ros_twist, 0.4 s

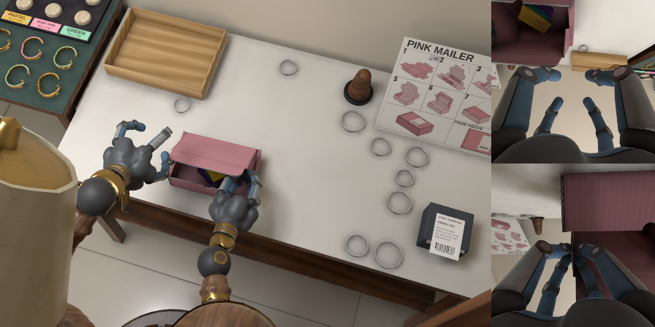R 601 -101 919, 96 1 -28, 20 70 69, 7, tips 0 -15 178, 10 0 179, 0 11 179, -12 -1 178. L 567 138 1049, 79 -3 -61, -45 64 -62, 70, tips 0 45 179, 44 0 179, 0 -44 178, -45 0 179. Base. Camera 50 -285 2301, 39 13 -91, 30 -96 -1

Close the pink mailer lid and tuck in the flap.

right_twist: {linear: {x: 0.001, y: 0.000, z: -0.001}, angular: {x: 0.00, y: 0.00, z: 0.00}}
right_gripper: {position: 0.000}
right_thumb: {thumb_x: 0.000, thumb_y: 0.000, thumb_z: 0.000}
right_index: {index_x: 0.000, index_y: 0.000, index_z: 0.000}
right_middle: {middle_x: 0.000, middle_y: 0.000, middle_z: 0.000}
right_ring: {ring_x: 0.000, ring_y: 0.000, ring_z: 0.000}
left_twist: {linear: {x: 0.049, y: -0.175, z: 0.004}, angular: {x: 0.02, y: 0.72, z: -0.20}}
left_gripper: {position: 0.070}
left_thumb: {thumb_x: 0.000, thumb_y: 0.000, thumb_z: 0.000}
left_index: {index_x: 0.000, index_y: 0.000, index_z: 0.000}
left_middle: {middle_x: 0.000, middle_y: 0.000, middle_z: 0.000}
left_ring: {ring_x: 0.000, ring_y: 0.000, ring_z: 0.000}
cmd_vel: {linear: {x: 0.000, y: 0.000}, angular: {z: 0.000}}
